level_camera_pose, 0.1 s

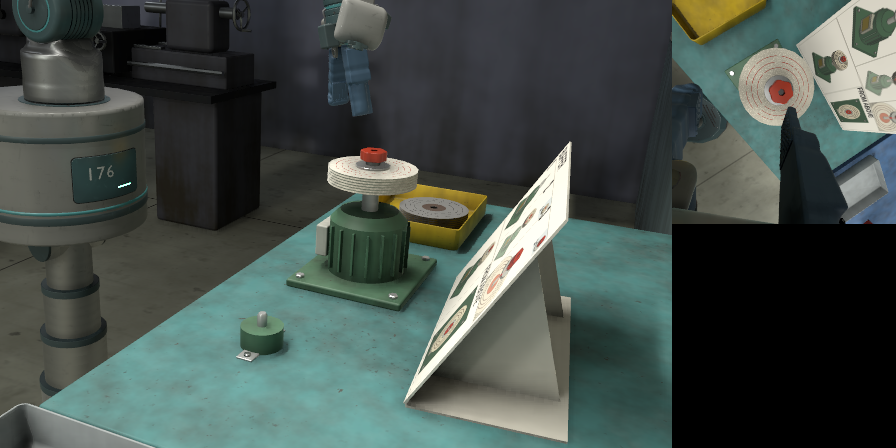R 50 195 1129, 22 97 -11, 33 -18 -93, 87. Camera 489, 2 33 94, 100 -5 0
R512549532522597489533482407087

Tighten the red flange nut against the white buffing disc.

R504541537538590481530469410090
